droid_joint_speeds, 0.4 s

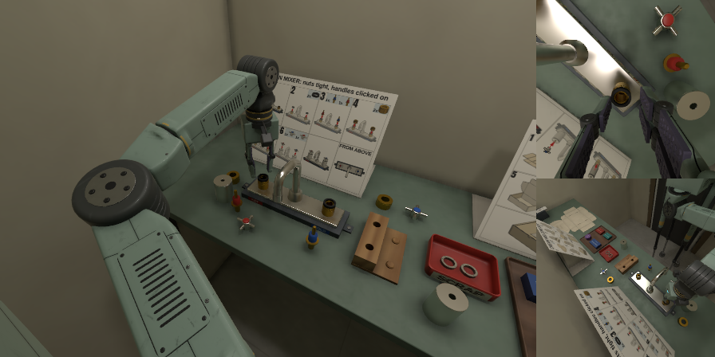R joints -77 101 80 79 81 101 131, 692 347 108, 0 0 -100, -71 71 -1, 37. Torso joints 583. Base. Head 31 40. Camera 229 44 523, 66 40 -64, 52 -86 0

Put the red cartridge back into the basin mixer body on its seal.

[-0.46, 0.10, -0.02, 0.39, -0.17, -0.06, 0.04, 0.70, 0.000, 0.000, 0.000, 0.000, 0.00, 0.00]
